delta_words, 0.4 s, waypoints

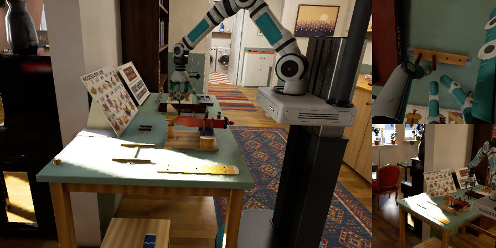R -23 339 1368, 0 100 0, -71 0 -71, 22, tips 0 -19 147, 112 -36 130, 11 16 147, -11 15 147, -113 -37 129. Base. Camera 455, 1 34 94, 100 -4 0

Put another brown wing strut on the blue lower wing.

R down 41t500500500i500500500m500500500r500500500l500501500 B500500500
